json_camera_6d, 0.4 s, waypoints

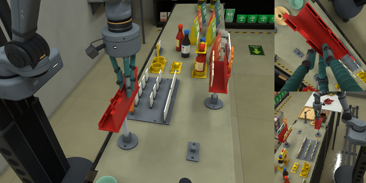R -30 -6 675, 7 80 60, -96 -12 26, 19. Base. Camera 649, -9 -80 -60
{"arm": {"position": [-0.030, -0.006, 0.675], "rotation": [-0.281, 0.595, -0.753, -0.957, -0.118, 0.264], "gripper": 0.019}, "base": [0.000, 0.000, 0.000]}

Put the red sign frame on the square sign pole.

{"arm": {"position": [-0.028, 0.015, 0.691], "rotation": [-0.281, 0.595, -0.753, -0.958, -0.123, 0.260], "gripper": 0.000}, "base": [0.000, 0.000, 0.000]}
